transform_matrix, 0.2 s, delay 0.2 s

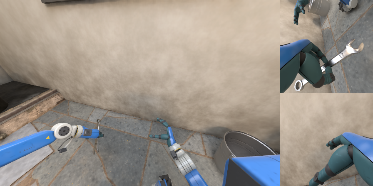R 468 -170 374, 67 73 -14, 74 -62 26, 96, tips 15 -12 123, 21 106 124, 4 106 125. L 523 200 293, 42 -4 -91, 9 100 0, 6, tips 17 -30 107, 18 -57 108, 6 -45 63. Base. Head -10 35. Camera 138 -15 884, 81 -14 -57, -18 -98 0
right matrix: -0.104 0.736 0.669 0.468 0.282 -0.623 0.729 -0.170 0.954 0.264 -0.143 0.374; gripper: 0.096; thumb: 0.015 -0.012 0.123; index: 0.021 0.106 0.124; middle: 0.004 0.106 0.125
left matrix: -0.904 0.093 0.418 0.523 0.082 0.996 -0.043 0.200 -0.420 -0.005 -0.907 0.293; gripper: 0.006; thumb: 0.017 -0.030 0.107; index: 0.018 -0.057 0.108; middle: 0.006 -0.045 0.063
base: 0.000 0.000 0.000
head: -0.176 0.610

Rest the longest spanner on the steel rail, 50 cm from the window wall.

left matrix: -0.904 0.093 0.418 0.523 0.082 0.996 -0.043 0.200 -0.421 -0.004 -0.907 0.293; gripper: 0.000; thumb: 0.018 -0.033 0.103; index: 0.019 -0.053 0.106
base: 0.009 -0.001 0.007
head: -0.176 0.612
